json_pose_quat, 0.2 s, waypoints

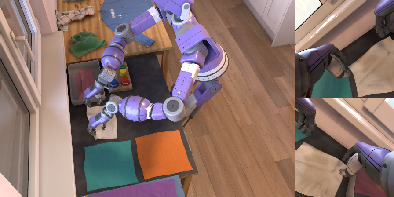R 587 124 75, -1 1 -100, 100 6 -1, 33, tips 15 23 124, 21 70 126, 4 71 125, -12 71 121. L 583 296 75, -2 0 -100, -100 0 2, 32, tips 15 -23 124, 21 -71 125, 4 -70 125, -13 -71 122. Base. Camera 520 1186 1392, -14 -61 -78, -97 23 -1
{"right": {"position": [0.587, 0.124, 0.075], "rotation": [0.006, -0.686, -0.728, 0.001], "gripper": 0.033, "thumb": [0.015, 0.023, 0.124], "index": [0.021, 0.070, 0.126], "middle": [0.004, 0.071, 0.125], "ring": [-0.012, 0.071, 0.121]}, "left": {"position": [0.583, 0.296, 0.075], "rotation": [0.008, 0.708, -0.706, -0.009], "gripper": 0.032, "thumb": [0.015, -0.023, 0.124], "index": [0.021, -0.071, 0.125], "middle": [0.004, -0.070, 0.125], "ring": [-0.013, -0.071, 0.122]}, "base": [0.000, 0.000, 0.000]}

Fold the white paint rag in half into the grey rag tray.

{"right": {"position": [0.559, 0.121, 0.075], "rotation": [0.006, -0.691, -0.723, 0.002], "thumb": [0.015, 0.022, 0.125], "index": [0.021, 0.071, 0.126]}, "left": {"position": [0.559, 0.298, 0.075], "rotation": [0.006, 0.705, -0.709, -0.005], "gripper": 0.033, "middle": [0.004, -0.071, 0.125]}}
